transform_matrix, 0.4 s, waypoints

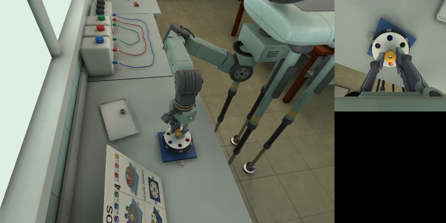R 602 310 923, 0 0 -100, 46 -89 0, 29. Base. Camera 764 739 1541, -16 -65 -75, -98 18 6
matrix: 0.889 0.458 0.004 0.602 0.458 -0.889 0.004 0.310 0.005 -0.002 -1.000 0.923; gripper: 0.029
base: 0.000 0.000 0.000

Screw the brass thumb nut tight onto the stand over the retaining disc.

matrix: 0.921 -0.390 0.001 0.603 -0.390 -0.921 0.002 0.309 0.000 -0.002 -1.000 0.922; gripper: 0.024
base: -0.001 0.000 0.000
